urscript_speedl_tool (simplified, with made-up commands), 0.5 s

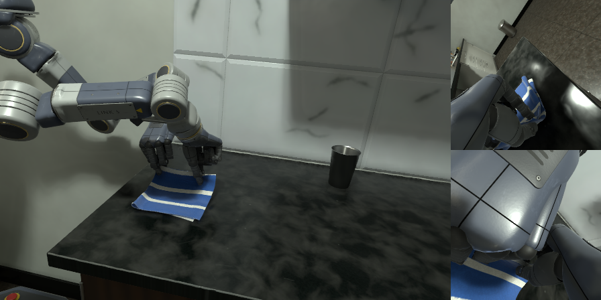R -33 334 677, 19 98 -7, 32 1 95, 0, tips 15 37 126, 19 52 126, 6 45 63, -11 43 56, -22 42 51. L -137 333 692, 19 98 -8, 31 1 95, 2, tips 14 -26 124, 18 -42 122, 6 -44 68, -10 -41 60, -21 -40 54. Camera 1219, 3 36 93, 100 -7 0

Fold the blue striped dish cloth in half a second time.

right: speedl(in_tool([0.008, 0.034, 0.033, 0.00, 0.00, 0.00]), a=5)
right: rq_move(255)
right: set_thumb([0.000, 0.000, 0.000])
right: set_index([0.000, 0.000, 0.000])
right: set_middle([0.000, 0.000, 0.000])
right: set_ring([0.000, 0.000, 0.000])
right: set_little([0.000, 0.000, 0.000])
left: speedl(in_tool([0.006, 0.036, 0.034, 0.00, 0.00, 0.00]), a=5)
left: rq_move(255)
left: set_thumb([0.000, 0.000, 0.000])
left: set_index([0.000, 0.000, 0.000])
left: set_middle([0.000, 0.000, 0.000])
left: set_ring([0.000, 0.000, 0.000])
left: set_little([0.000, 0.000, 0.000])
